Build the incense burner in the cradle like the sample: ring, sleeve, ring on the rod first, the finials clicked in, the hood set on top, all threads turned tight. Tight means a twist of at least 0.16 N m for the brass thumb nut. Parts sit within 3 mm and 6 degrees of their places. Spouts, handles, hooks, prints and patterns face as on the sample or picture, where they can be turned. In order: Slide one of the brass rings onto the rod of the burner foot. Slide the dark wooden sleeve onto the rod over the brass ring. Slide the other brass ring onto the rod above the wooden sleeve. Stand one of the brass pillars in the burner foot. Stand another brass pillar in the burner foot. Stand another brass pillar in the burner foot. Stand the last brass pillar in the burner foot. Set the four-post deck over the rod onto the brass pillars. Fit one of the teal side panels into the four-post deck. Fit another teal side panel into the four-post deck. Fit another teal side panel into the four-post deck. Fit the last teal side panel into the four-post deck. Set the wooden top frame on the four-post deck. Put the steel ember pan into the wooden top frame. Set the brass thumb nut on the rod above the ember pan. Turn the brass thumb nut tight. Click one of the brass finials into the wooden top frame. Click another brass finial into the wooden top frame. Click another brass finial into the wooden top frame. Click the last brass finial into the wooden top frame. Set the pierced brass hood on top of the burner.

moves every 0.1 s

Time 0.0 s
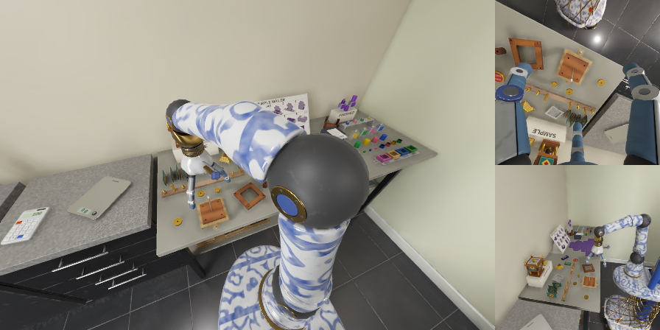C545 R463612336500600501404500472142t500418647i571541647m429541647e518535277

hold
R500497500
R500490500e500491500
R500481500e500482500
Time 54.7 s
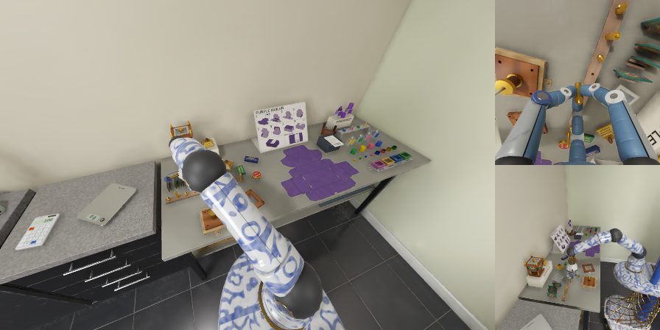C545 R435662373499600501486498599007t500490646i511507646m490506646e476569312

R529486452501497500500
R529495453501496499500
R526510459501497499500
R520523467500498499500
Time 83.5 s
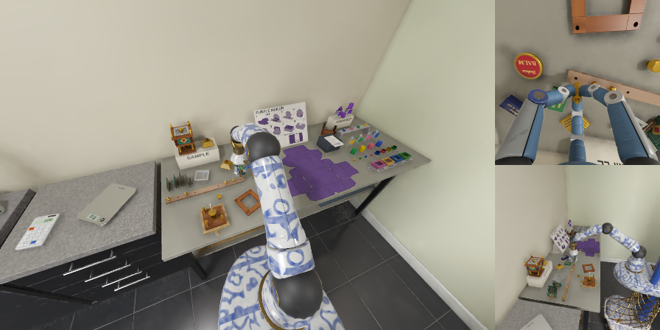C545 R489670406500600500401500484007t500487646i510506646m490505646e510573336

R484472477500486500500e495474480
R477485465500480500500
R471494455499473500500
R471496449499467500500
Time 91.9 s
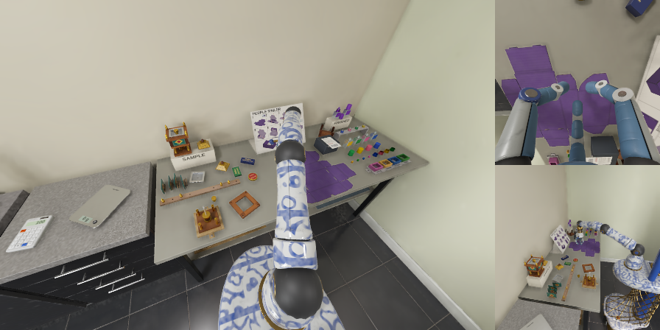C545 R552657425500600500522500597030t500477647i520512646m480511647e534588346

B510456504
B511451505
B512446505
B513441505
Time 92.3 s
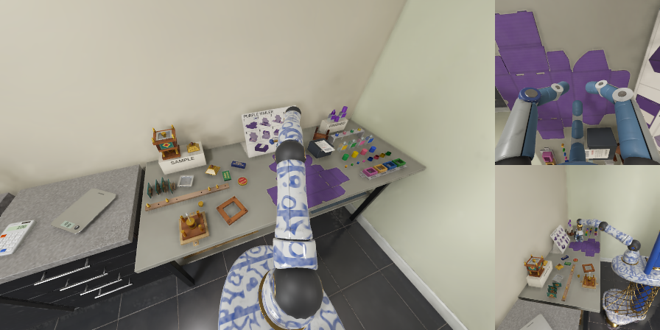C545 R552657425500600500522500597030t500477647i520512646m480511647e534588346

B514437505
B514435505
B515433506
B515431506
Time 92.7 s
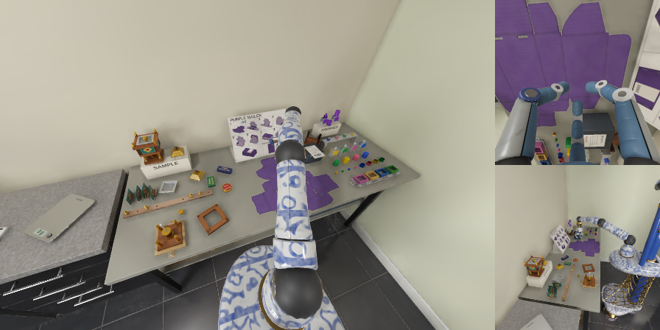C545 R552657425500600500522500597030t500477647i520512646m480511647e534588346

B516429506
B515430506
B516430506
B515433506
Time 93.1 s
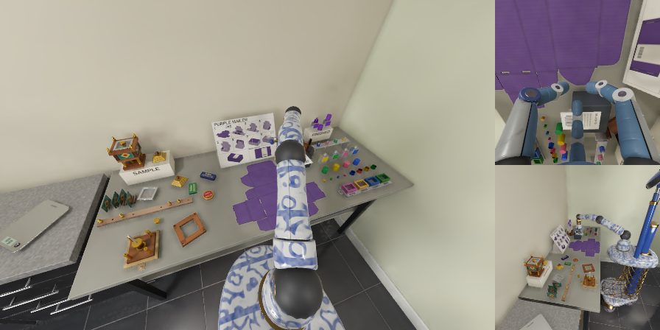C545 R552657425500600500522500597030t500477647i520512646m480511647e533588345

B515434506
B514437505
B513442504
B512445505
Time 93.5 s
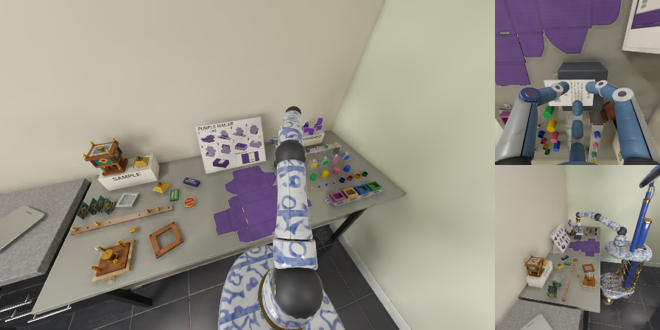C545 R552657425500600500522500597030t500477647i520512646m480511647e533588345

B511449505
B509456504
B508462503
B507469503
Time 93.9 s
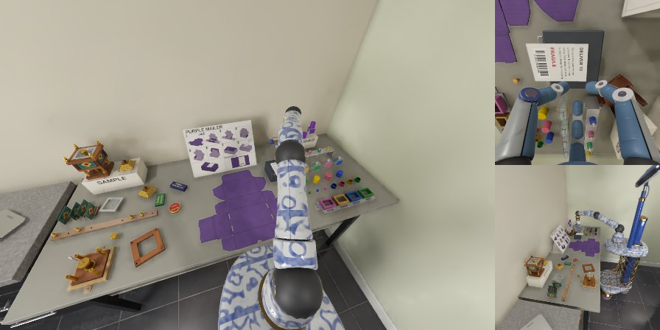C545 R552657425500600500522500597030t500477647i520512646m480511647e533588345

B506475502
B504481501
B502489501
B502496501
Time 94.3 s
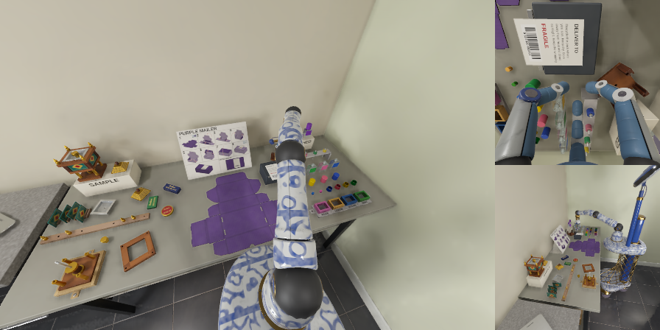C545 R551657425500600500522500597030t500477647i520512646m480511647e533588345

B506500500
B514500499
B523500499
B530500500
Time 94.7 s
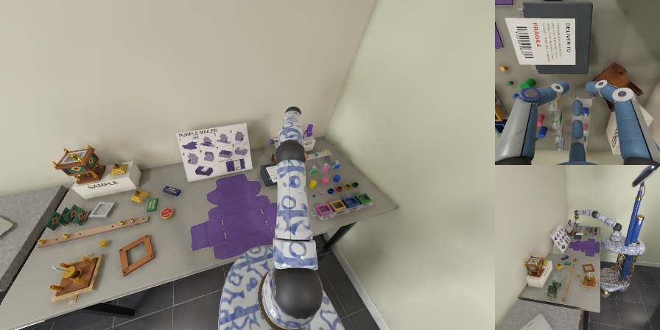C545 R552657425500600501522500597030t500477647i520512646m480511647e533588346

B535500500
B537500500
B537500499
B534500499
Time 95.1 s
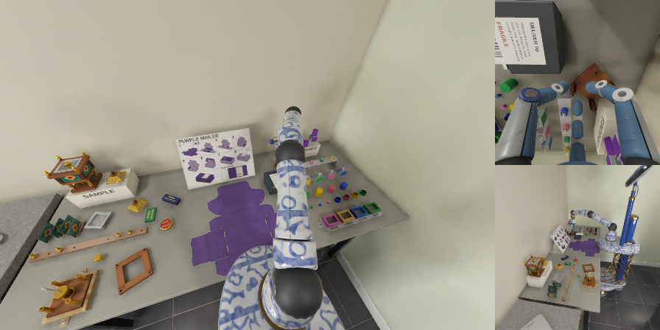C545 R552657425500600500522500597030t500477647i520512646m480511647e533588345

B529500500
B523500500
B515500500
hold
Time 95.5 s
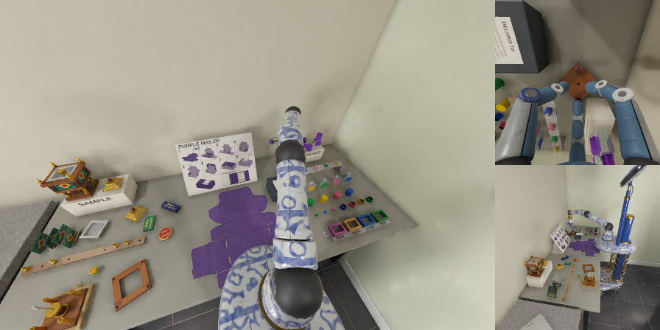C545 R552657425500600500522500597030t500477647i520512646m480511647e534588345

hold
hold
hold
R500501501
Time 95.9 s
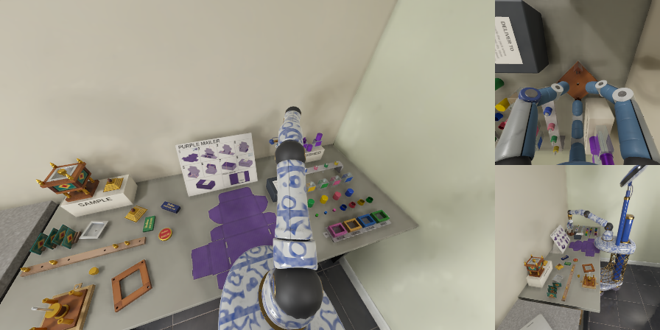C545 R552657425500600500522500597030t500477647i520512646m480511647e534588345

R498506499
R496514499
R495523499
R496528500
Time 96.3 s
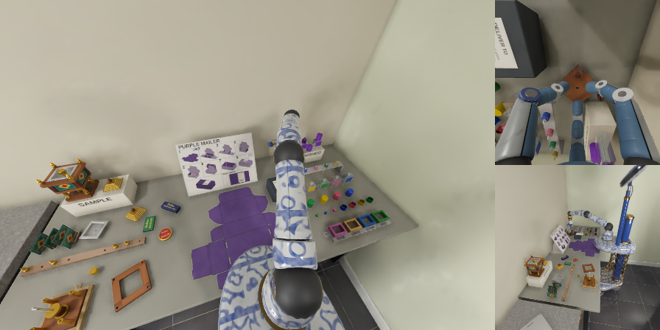C545 R551663425500600500522500597030t500477647i520512646m480511647e532588346

R498524500
R499516500
R499508500
hold
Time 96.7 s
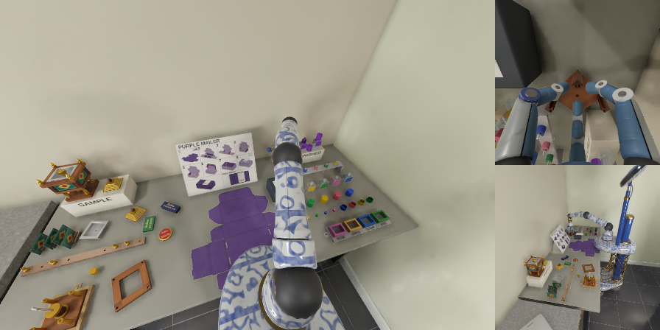C545 R550670425500600500522500597030t500477647i520512646m480511647e532591347

R500501500
hold
hold
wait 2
R499508499499500500500
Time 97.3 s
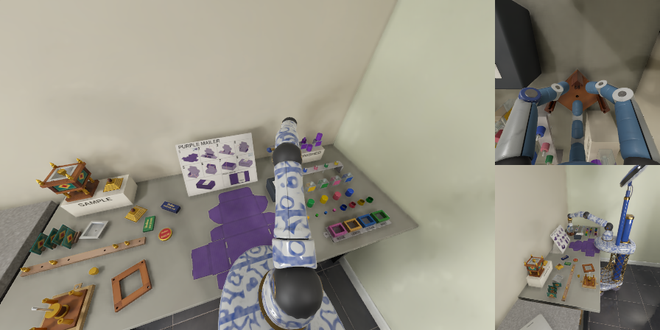C545 R550671425500600500522500597030t500477647i520512646m480511647e532591347

R498517498t500503500i498499500m503498500
R498521499t500506500i496498500m505497500
R499518499500501500500
R500510500t500506500i496498501m505497500
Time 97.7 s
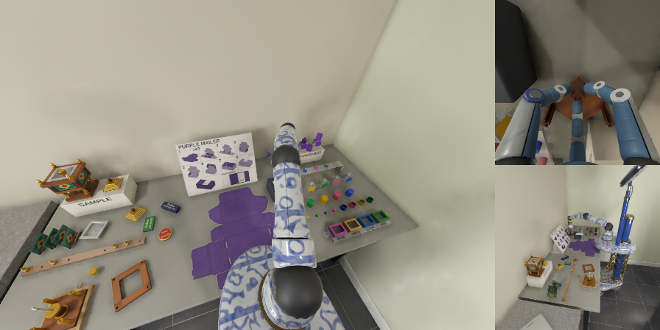C545 R549679424500600499523501597021t500482647i517510646m484509647e531594348

R500504500t500506500i496498500m505497500
Rt500505500i496497500m505497500
Rt500506500i495497500m505497500
Rt500502499i498499499m503499499
Rt500508496i491495495m510494494
